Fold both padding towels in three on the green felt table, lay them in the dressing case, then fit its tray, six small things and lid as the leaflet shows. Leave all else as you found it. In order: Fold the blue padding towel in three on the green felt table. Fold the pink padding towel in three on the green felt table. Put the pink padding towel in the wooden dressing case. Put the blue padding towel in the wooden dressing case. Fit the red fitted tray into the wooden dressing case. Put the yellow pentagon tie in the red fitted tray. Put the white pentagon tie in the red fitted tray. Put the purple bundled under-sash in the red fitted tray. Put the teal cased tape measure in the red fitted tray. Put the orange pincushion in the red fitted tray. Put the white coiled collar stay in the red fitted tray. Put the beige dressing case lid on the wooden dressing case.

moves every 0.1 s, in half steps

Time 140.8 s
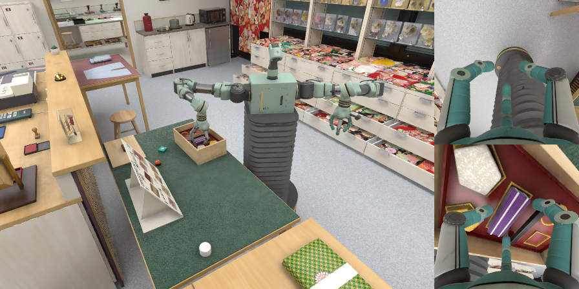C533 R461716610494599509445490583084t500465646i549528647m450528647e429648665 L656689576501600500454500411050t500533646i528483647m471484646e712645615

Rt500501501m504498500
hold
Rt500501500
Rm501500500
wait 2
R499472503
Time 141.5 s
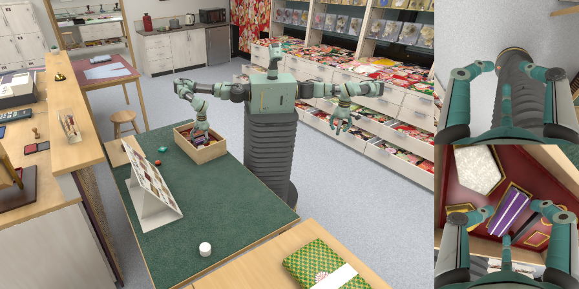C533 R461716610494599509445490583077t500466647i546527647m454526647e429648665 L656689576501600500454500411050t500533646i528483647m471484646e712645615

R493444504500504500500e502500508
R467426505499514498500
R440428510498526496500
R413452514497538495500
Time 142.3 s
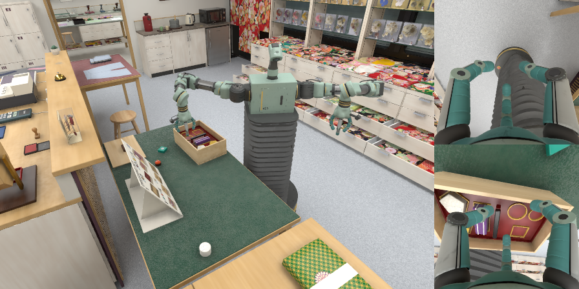C533 R435703614504600505480496598077t500466647i546527647m454526647e434645680 L656689576501600500454500411050t500533646i528483647m471484646e712645615

R394498517496544496500e505504515
R394498517496546496500e502504508
R395498519496546496500e499502498
R397504518496546496500e496506491
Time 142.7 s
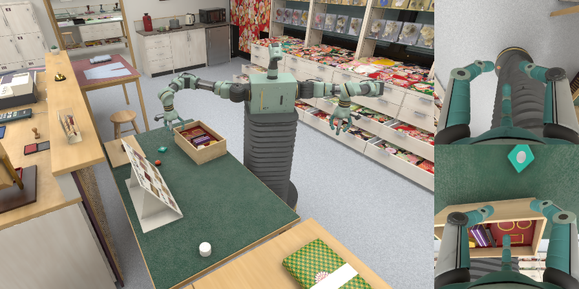C533 R416703616509600501509498600077t500466647i546527647m454526647e434645682 L656689576501600500454500411050t500533646i528483647m471484646e712645615

R399516517496544496500e492514484
R404536514496540496500
R418558514496536497500
R444562513499526498500
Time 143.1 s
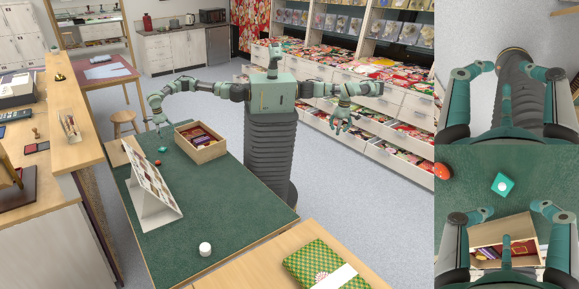C533 R399711619512599496533500594077t500466647i546527647m454526647e433649679 L656689576501600500454500411050t500533646i528483647m471484646e712645615

R470550506498514501500
R490526503
hold
hold
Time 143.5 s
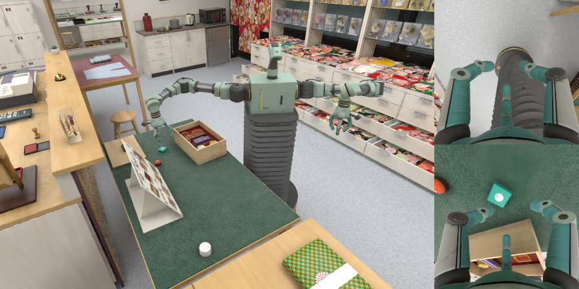C533 R396716619511599495537500593077t500466647i546527647m454526647e432651678 L656689576501600500454500411050t500533646i528483647m471484646e712645615

hold
R501498502
Rt500489500i491495500m508495500
Rt500483501i492495501m508496501
Rt500483501i492495501m507496501
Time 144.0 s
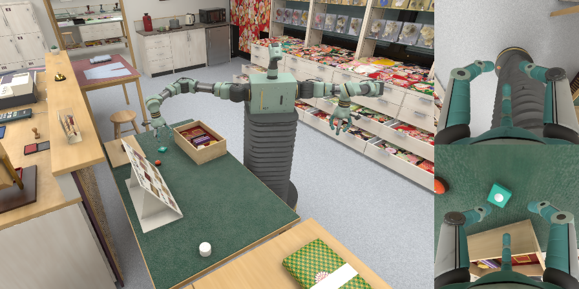C533 R396716619511599495537500593075t500458647i541524647m459524647e432651678 L656689576501600500454500411050t500533646i528483647m471484646e712645615

Rt500483500i493496501m507496501
Rt500487499i492496501m507496501
Ri492495500m508496500
Ri492495500m508495500
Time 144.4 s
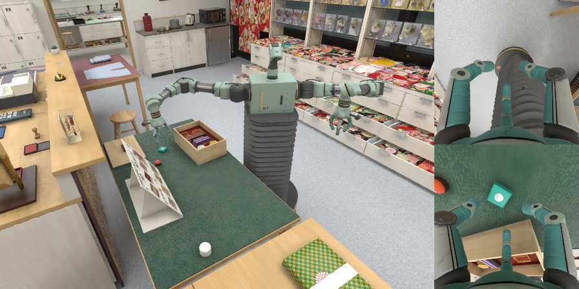C533 R396716619511599495537500593076t500441647i534520648m466520648e432651678 L656689576501600500454500411050t500533646i528483647m471484646e712645615

Ri492495499m508495499
Rt500499500i492495499m508495499
Ri492495499m508495499
Ri492496499m508496499
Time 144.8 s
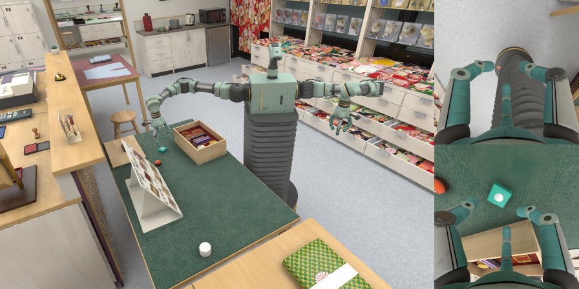C533 R396716619511599495537500593062t500439647i523513647m476514647e432651678 L656689576501600500454500411050t500533646i528483647m471484646e712645615

Rm506497499
hold
Rm502499500
R501500502
